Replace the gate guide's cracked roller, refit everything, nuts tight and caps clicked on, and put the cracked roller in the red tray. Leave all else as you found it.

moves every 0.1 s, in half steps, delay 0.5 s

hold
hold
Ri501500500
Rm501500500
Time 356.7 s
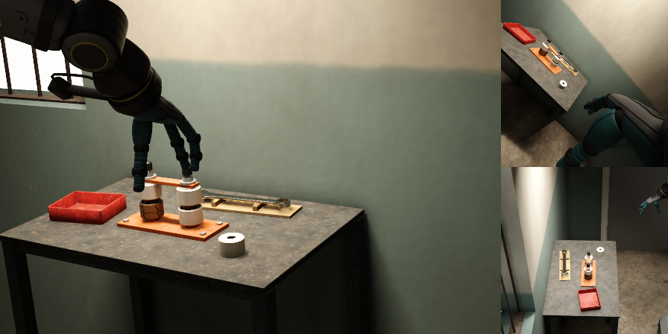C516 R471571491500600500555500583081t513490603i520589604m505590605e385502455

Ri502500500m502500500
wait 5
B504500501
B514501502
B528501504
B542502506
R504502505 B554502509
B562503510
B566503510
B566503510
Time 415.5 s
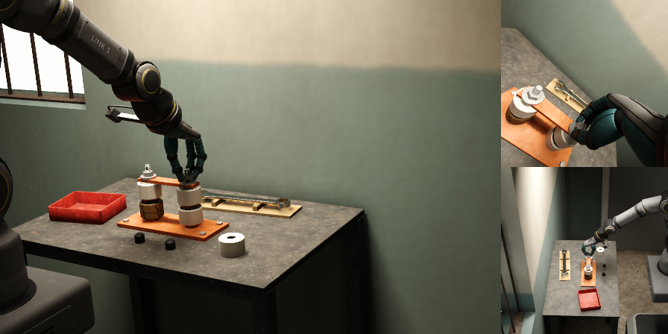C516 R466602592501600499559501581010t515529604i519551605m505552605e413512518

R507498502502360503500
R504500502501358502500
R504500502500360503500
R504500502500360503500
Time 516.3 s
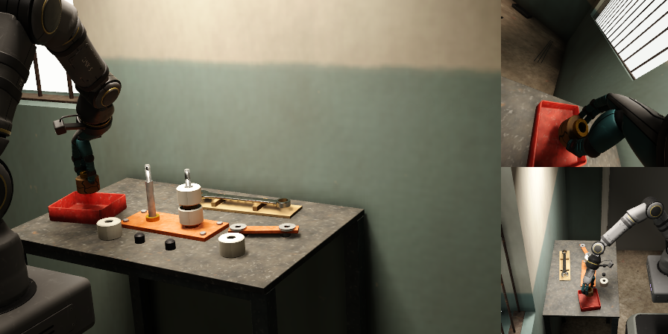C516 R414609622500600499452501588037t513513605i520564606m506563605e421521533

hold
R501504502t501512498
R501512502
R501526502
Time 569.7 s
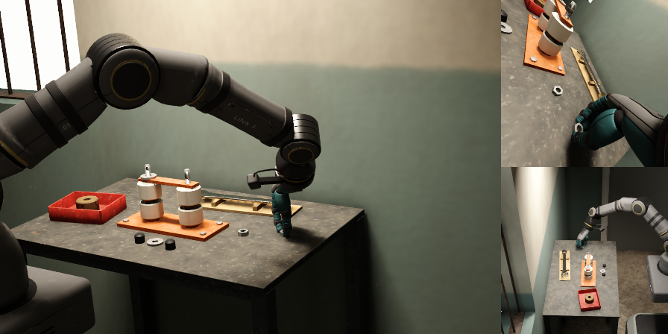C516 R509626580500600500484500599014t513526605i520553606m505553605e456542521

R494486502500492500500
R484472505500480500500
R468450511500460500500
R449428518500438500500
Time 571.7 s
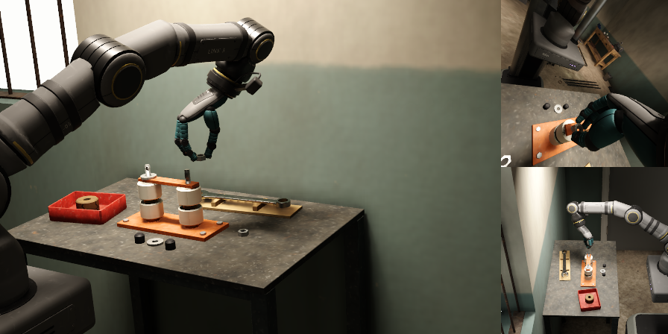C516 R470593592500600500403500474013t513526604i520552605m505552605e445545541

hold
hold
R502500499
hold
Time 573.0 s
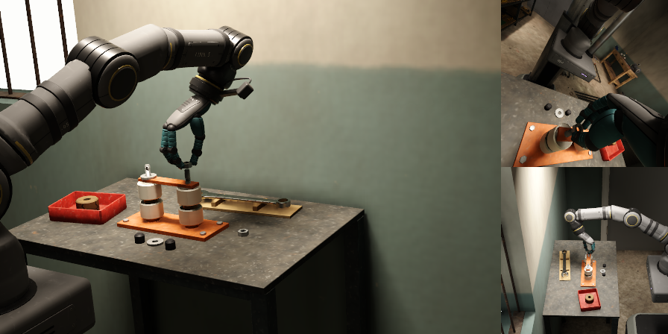C516 R467596593500600500409500459013t513526604i520552605m505552605e444546543

hold
hold
R502508499t501508498
R502514499
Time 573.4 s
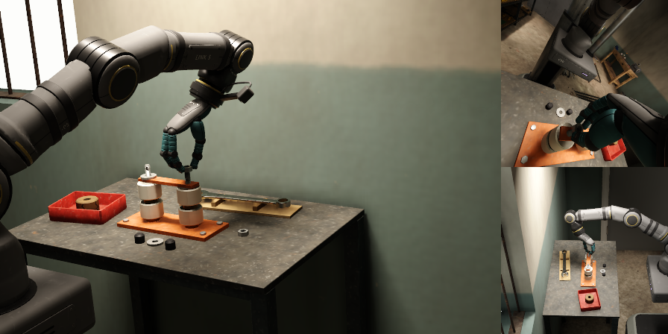C516 R467598593500600500409500459013t513526604i520552605m505552605e444546543

R502518499
R500516500502506499500
R500510500502542499500
R500504500502584499500e501448454
R502502499500618500500
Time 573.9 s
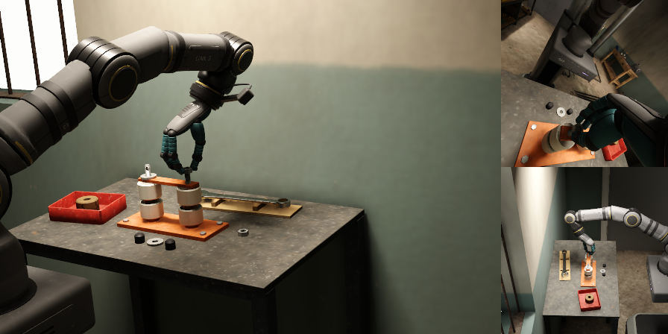C516 R467599592500600500409500459012t513527604i520552605m505552605e445546543

R500502500501632502500
R500502500501638502500
R500502500501638502500
R500500500501638502500
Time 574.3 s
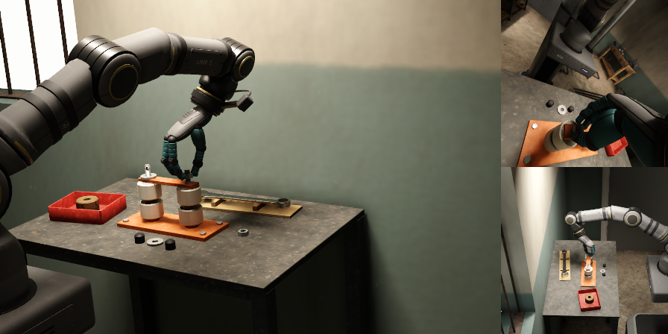C516 R467601593500600500405500469012t513527604i520551605m505552605e445545542

R499500498501636502500
R499500498500636500500
R499500498500636500500
R500500500500636500500
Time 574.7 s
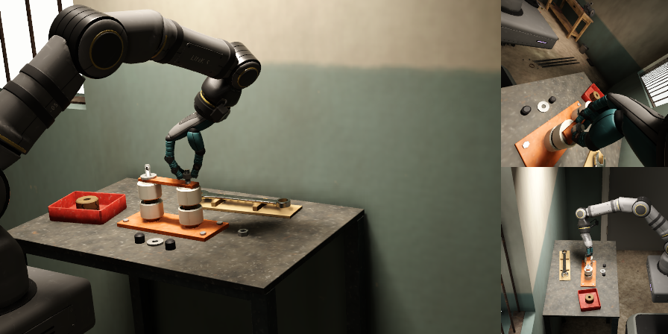C516 R467601593501600500408500540012t512527604i520552605m505551605e443533531

R499500498500634500500
R500500500502616499500
R500500500502596499500
R500500500502580499500t504506499i499495499
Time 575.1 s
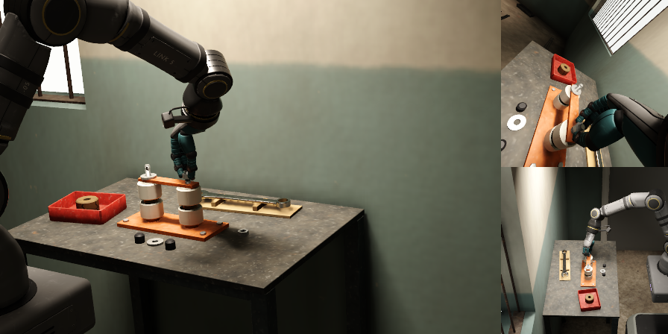C516 R467601593500600500462500593011t511527604i520551605m505551604e432520521

R500500503502574499500
R500500503502572499500
R500500503502572499500
R500500503500572500500
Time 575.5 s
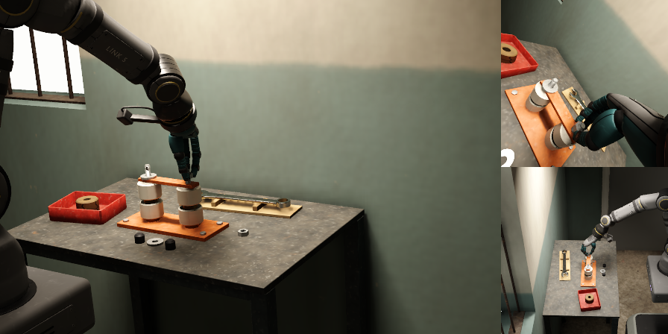C516 R467601592500600499533501594011t511529604i520553606m505551605e418513517

R502500503500584500500
R502500503499604498500e454520566
R502500503499622498500
R502498503498632497500
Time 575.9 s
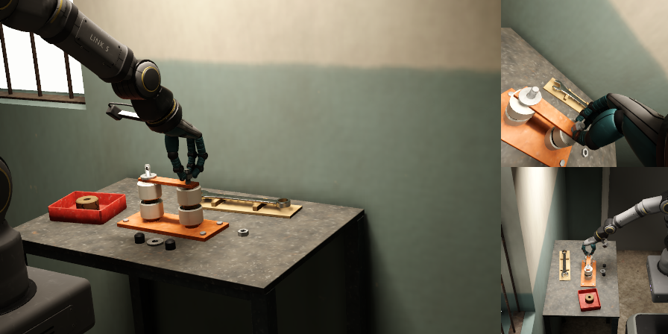C516 R467601592499600500569501572011t512529604i520553606m505551605e411512519

R502498503498636497500
R501500502499636498500m500499500
R501500502499638498500
R503500500500636500500
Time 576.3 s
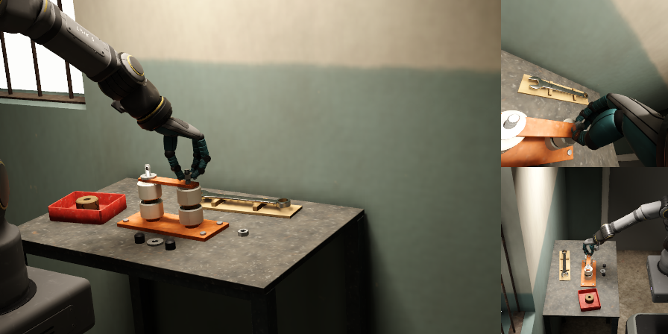C516 R467601592498600500595502531011t512528604i520553606m505551604e405514525

R503502500498636501500t503508497m500501500
R502502499500636503500
R502502499500636503500
R502500499500636503500m500499500
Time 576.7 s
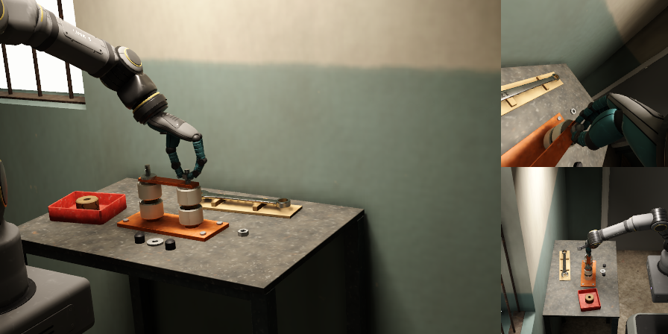C516 R467601592500600501590500457011t512527605i520551606m505550604e400522541

R502500499500614503500t504508498
R502500499498572504500
hold
hold
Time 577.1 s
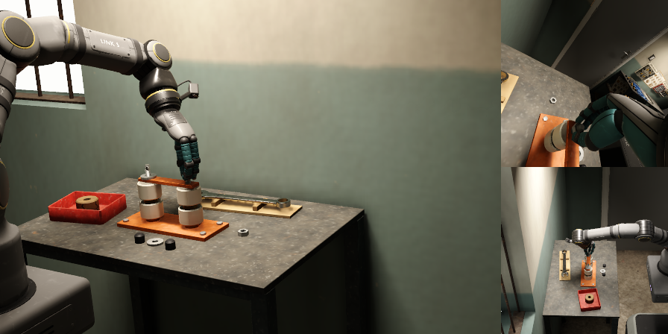C516 R467601593501600501534501406012t512527604i520551606m505551605e406536555

hold
hold
Rt502504499i500498499
Rt500501500i500500501m500499500
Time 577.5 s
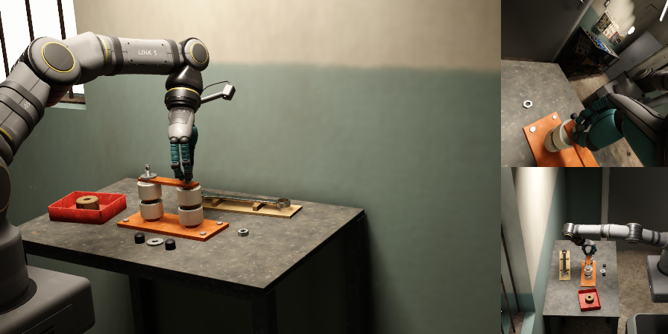C516 R467601593501600500476500403011t512527604i520551606m505551605e419547559

Rt500499500i500501500m500501500
Rt500498500i500502500m500502500
R502502499t501498500i500503499m500503500
R502502499500500500500t501497500i500504500m500504500
Rt501495500i500506500m500506500
hold
Rt501498500
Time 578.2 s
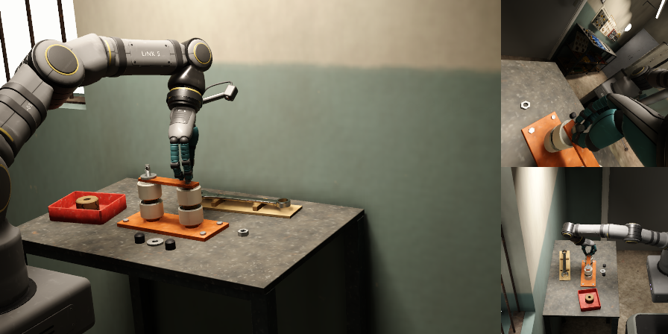C516 R467601593500600500475500403014t511525604i520552606m505551605e420548559

Ri500501500
hold
R500500500
R500502500500476500500
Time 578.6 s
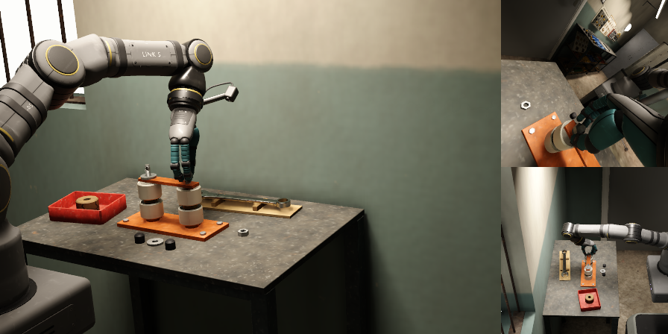C516 R467602593500600500475500403022t512522604i520557606m505556605e420548559

R500502500500434500500
R500500500500392500500
R500498500500368500500
R500498500500360500500
R500498500500358500500
R499498498499358498500
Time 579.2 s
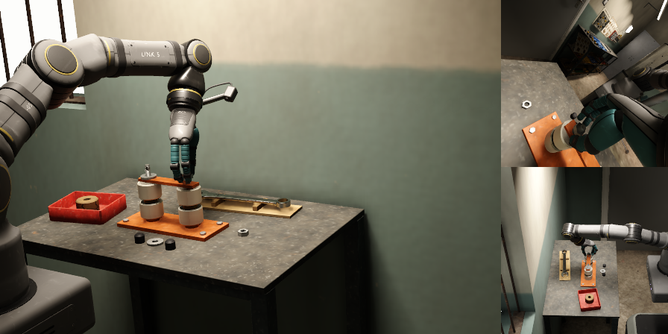C516 R467602593500600500486500401026t513520604i520559606m505558605e418547559

R499498498499358498500
R499498498499358498500
R500500500500358500500
R500500500500358500500
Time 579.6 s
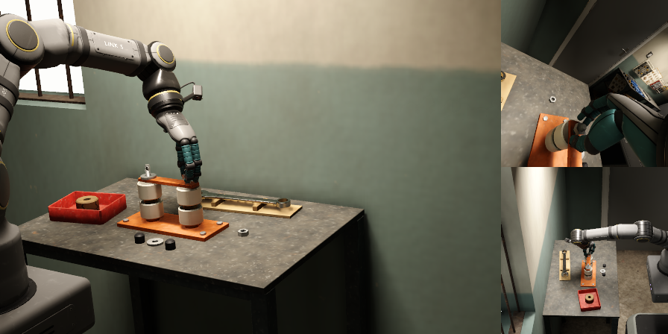C516 R467602593500600501549501413026t513520604i520559606m505558605e407537556

R498502501501358502500
R498500501500370500500
R500498500502392499500
R503496500502412499500
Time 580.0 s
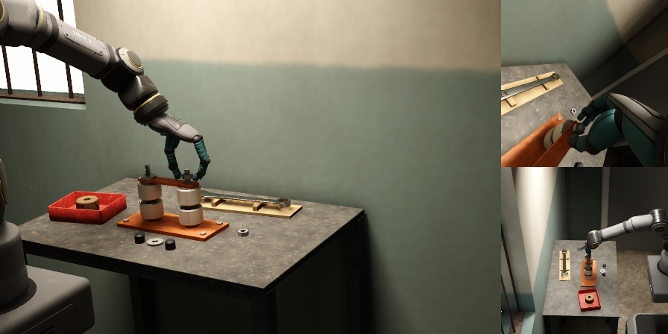C516 R467602593500600500597500475026t513520604i520559606m505558605e399522542

R504496499502424499500
R506498498502428499500
R504498499502426499500
R504498502500424500500
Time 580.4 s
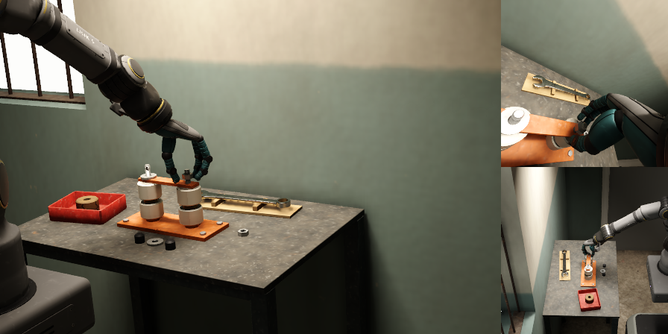C516 R466602593499600499586501550026t513520604i520559606m505558605e405514526

R502498503500418500500
R502498503501400502500
R501498502501380502500
R503498500501366502500
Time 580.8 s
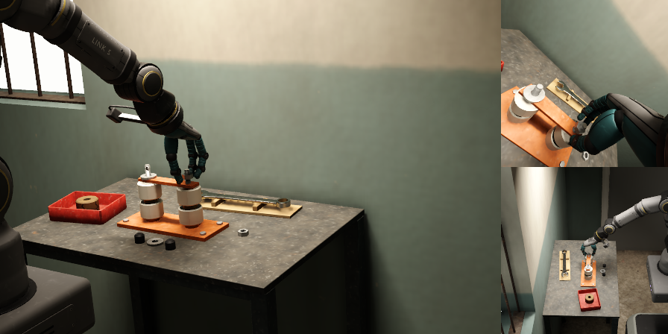C516 R466602592500600499557501582026t513520604i520559606m505558605e412512519

R503498500501360502500
R502500499501358502500
R502502499500358500500
R500502497500358500500
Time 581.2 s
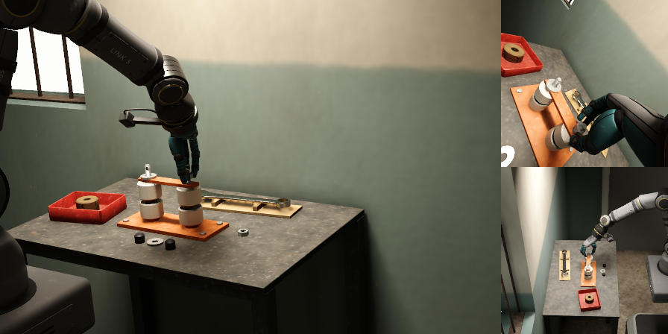C516 R466602593500600499511501599026t513520604i520559606m505558605e420514517

R502502499500360500500
R502500499498360501500
R502500499497360500500
R500500500499360498500
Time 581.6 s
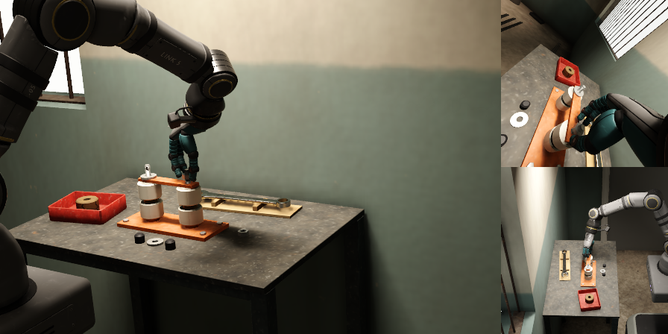C516 R467602593500600500437500578026t513520604i520559606m505558605e435521521

R500498500499368498500
R500498500498404501500
hold
R499498498
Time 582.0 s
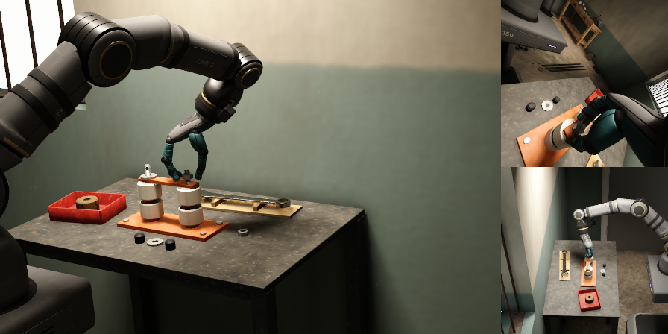C516 R467602593500600501400500509026t513520604i520559606m505558605e446536532

hold
hold
hold
Rt500505500i500494499m500495500
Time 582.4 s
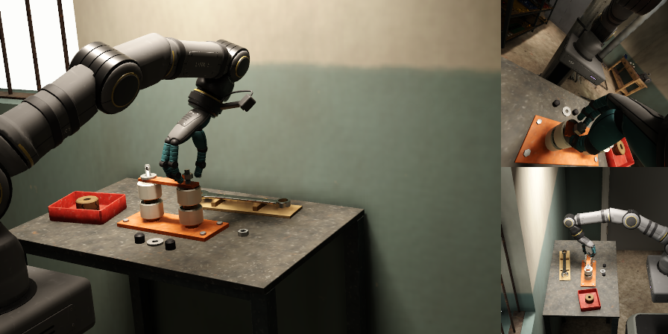C516 R467602593500600500417500444026t513520604i520559606m505558605e445548544

Rt500510500m500490500
Ri500494500
Rt500504500i500496500m500495500
Rt500498500i500496501m500501500
Rt500502499i500499500m500498499
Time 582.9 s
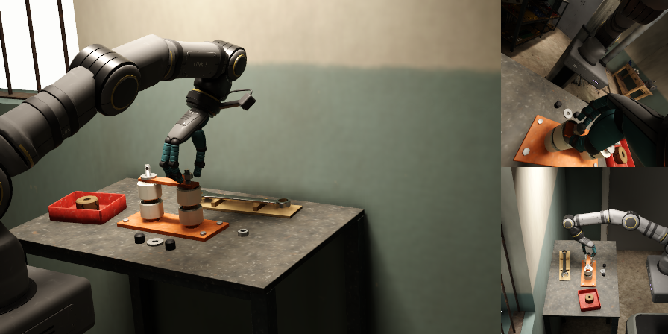C516 R467602593500600500419500441026t513520604i520559606m505558605e444549545

Rt501509498i499498499m500495498
Rt501515496i499496498m500493497
R500500500500524500500t501512497
R500500500502566499500
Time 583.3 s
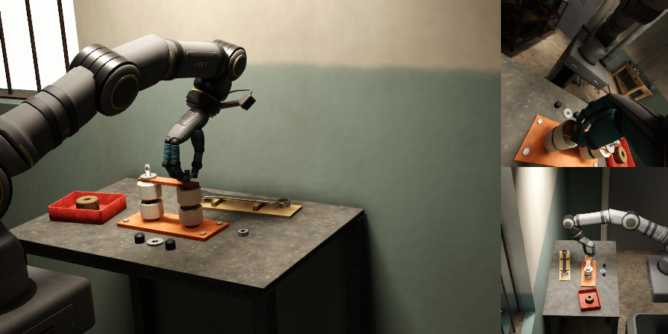C516 R467602593500600500419500441014t513526605i520553605m505552606e444549545

R500498500502606499500
R502498499500630500500
R500498500501640502500
R500498500501642502500t500512497
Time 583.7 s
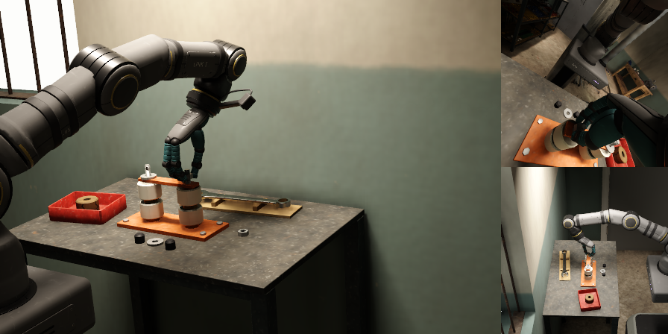C516 R467602593500600500419500441012t513527605i520551605m505552605e444549545

R500498500501642502500t500513495i499495498m499493497e454406424
R500498500501640502500t500512496i499496499m500493498
R500500500500640500500t501513495
R500498500500642500500t501515495i499495498m500492497
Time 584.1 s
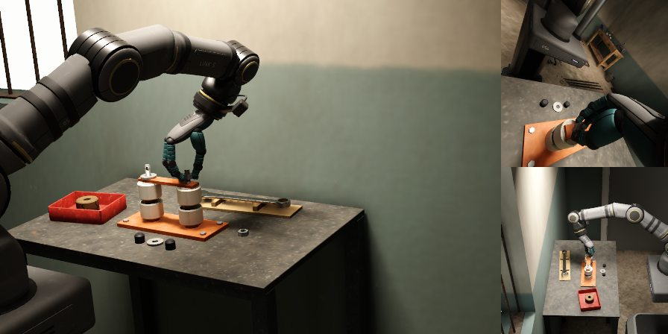C516 R467602593501600500400501493011t513527605i520551605m505552605e446542538

R502500499500642500500
R502500499500642500500t501516495
R502500499502630499500i499496499
R502498499502610499500
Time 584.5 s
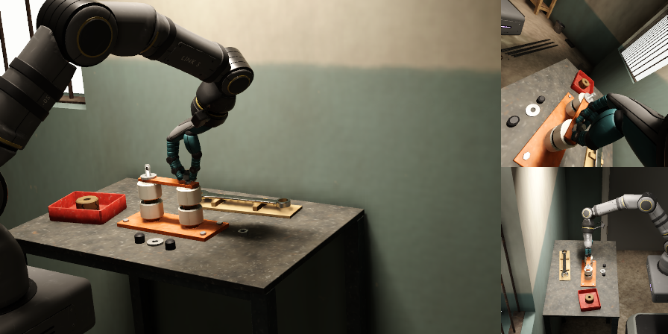C516 R467602593500600500426500567011t513527605i520551605m505551605e441527525

R502498499502590499500
R503498500500580500500t500510497i499496499m499492497
R501500502500576500500t499509497
R501498502501574502500
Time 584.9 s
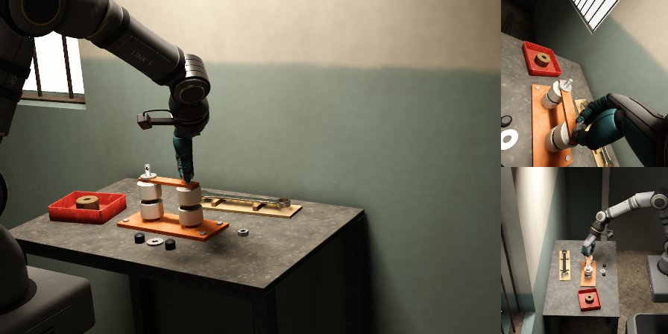C516 R466602593500600499506501600010t513528604i520550605m506552606e423515517

R501500502503574500500i500496499
R503500500500576500500t499510497
R503500500500592500500t499512496i499495498
R503498500499614498500t500513495m500491496
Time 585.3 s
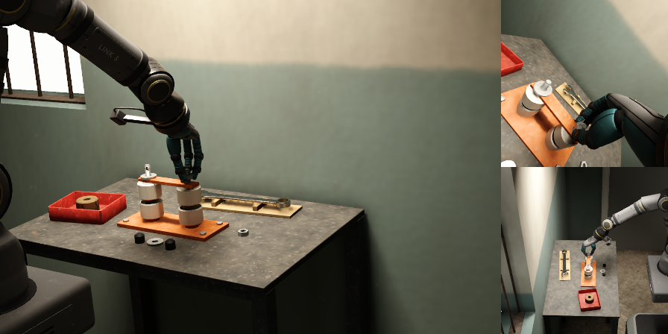C516 R466602592500600499548501588011t514528604i520552605m505552606e416513517

R503498500500632497500t500514495
R504498499499642496500
R503498498500642497500t499513496
R502498499500642500500t499514495
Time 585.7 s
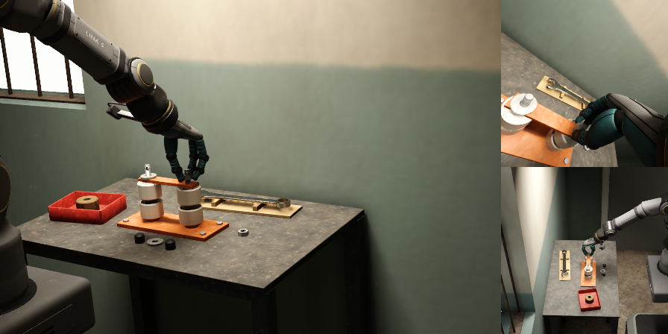C516 R466602593499600500580501560011t513528604i520551605m505552606e409512521

R502498499500642500500t499515495
R500498497500642500500
R500498497501642502500
R500498497501642502500
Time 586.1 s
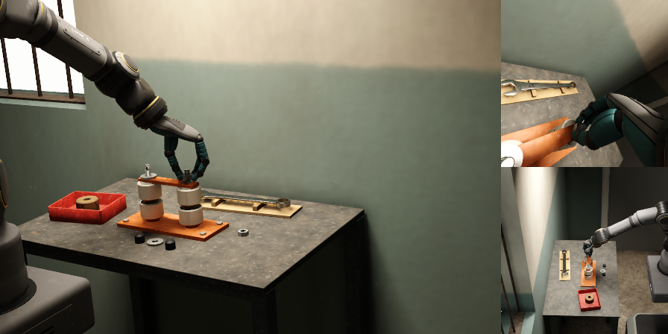C516 R467602593500600500600500492011t513528604i520550605m505551606e402517533

R500500497502642503500
R499500498501636502500
R499498498500600503500
R499498498500556503500t500510497i500499500m500493497
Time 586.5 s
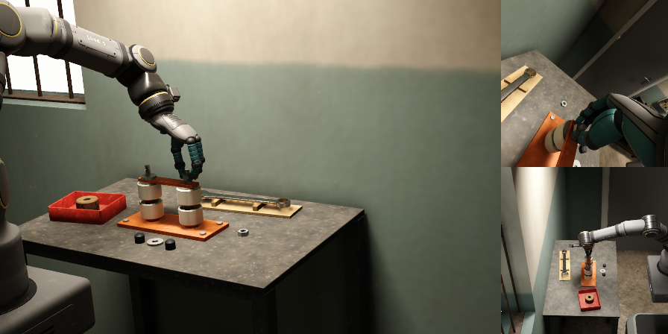C516 R467602593501600500556499417011t512527604i520550604m505551606e404533553

hold
hold
Rt499512496i500497499
Rt499514495m499492496
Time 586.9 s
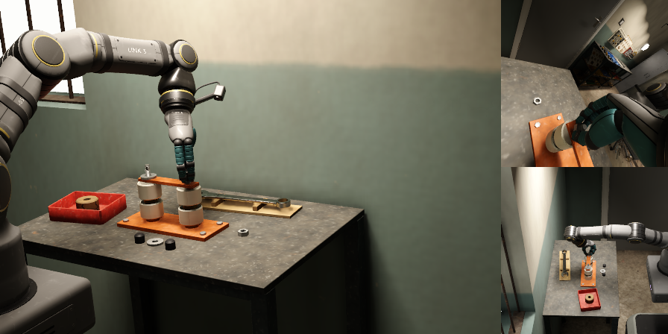C516 R467602593501600500490500400010t512528604i520550604m505552606e415544559

Rt499508498i500498499m499495498
Rt500501500i499500500m500499500
Rt500499500i500502500m500501500
Rt500498500i500502500m501502500
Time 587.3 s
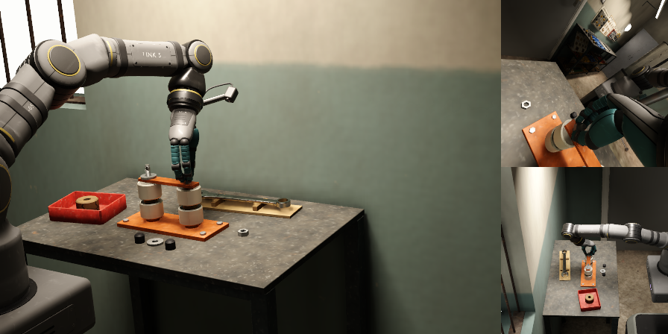C516 R467602593500600500475500403011t513527605i520550605m506552606e421548559

Ri500503500m500502499
Rt500498500i500503501m500503500
Rt500494500i500507501m500506500
R502500499t500495500i500505500m500505500
Ri500503500
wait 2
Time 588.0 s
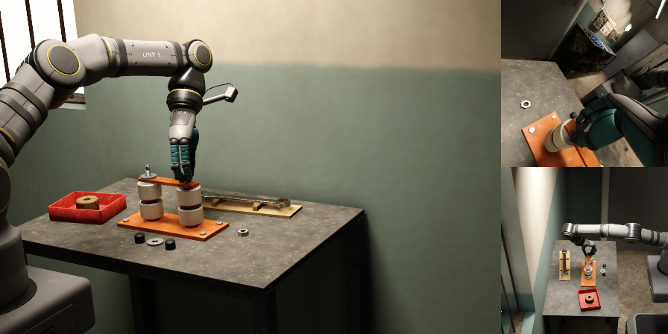C516 R467602593500600500475500403016t513525605i520553605m506553606e421548559

hold
hold
hold
R500500500500480500500
